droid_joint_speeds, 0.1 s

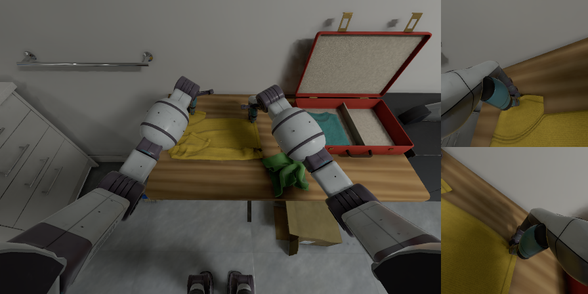R joints 38 23 -32 86 18 -68 27, 764 -160 22, -1 0 -100, 100 5 -1, 0, tips 21 45 154, 30 63 155, 6 61 155. L joints 42 12 -28 76 0 -74 45, 817 153 22, -1 0 -100, -94 -34 1, 0, tips 21 -48 154, 31 -65 156, 5 -62 154. Torso joints 560. Base. Head 0 56. Camera 110 0 728, 56 0 -83, 0 -100 0

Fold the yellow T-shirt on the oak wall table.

[-0.02, 0.01, 0.01, 0.06, -0.01, 0.00, 0.01, 1.00, 0.000, 0.000, 0.000, 0.000, 0.000, 0.000, 0.000, 0.000, 0.000, 0.03, 0.02, 0.00, 0.03, 0.07, -0.04, -0.09, 1.00, 0.000, 0.000, 0.000, 0.000, 0.000, 0.000, 0.000, 0.000, 0.000, 0.001, 0.000, 0.000, 0.00, 0.00, 0.00]
